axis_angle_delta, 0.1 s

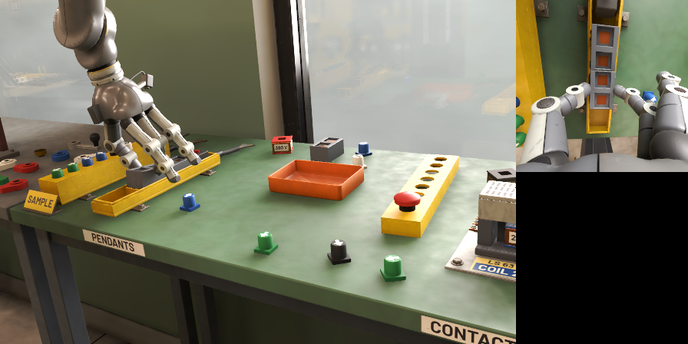R 471 259 61, 23 -1 -97, 37 -92 10, 38, tips 0 -31 175, 30 100 175, 0 30 177, -30 95 176. Base. Camera 97 -714 371, 51 79 -32, 82 -57 -10

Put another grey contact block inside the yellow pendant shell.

position: -0.4 -0.1 -0.9; rotation: 0.33 -0.94 0.00 2.2; gripper: 2.2; thumb: 0.0 2.0 -0.7; index: 0.0 0.0 0.0; middle: 0.0 -3.1 -1.1; ring: 0.0 0.0 0.0
base: 0.0 0.0 0.0
